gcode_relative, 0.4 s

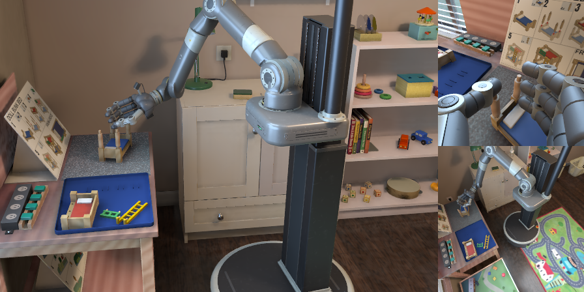R 605 -350 165, 90 28 -34, 30 -95 0, 27, tips 0 -27 176, 30 24 178, 0 24 178, -30 24 178. Base. Camera 736 1561 933, -25 -87 -42, -96 28 1

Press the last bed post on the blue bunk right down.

G91 G1 X0.1 Y1.1 Z-10.6 A0.0 B0.0 C0.5 S27.6
